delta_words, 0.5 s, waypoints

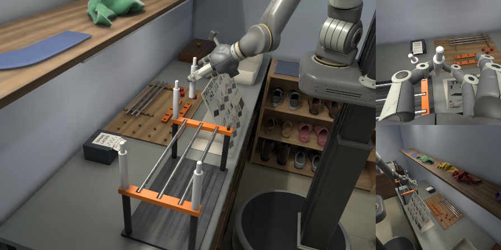R 51 471 1057, -71 63 33, 47 7 88, 17, tips 0 -22 175, 30 95 176, 0 18 177, -30 95 176. Base. Camera 820, 3 54 84, 100 -5 0

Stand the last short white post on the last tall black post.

R right 105 up 1 near 96 tipaway 3 cw 5 tipright 1 close 15t500507497i500500500m500489496r500500500 B500500500
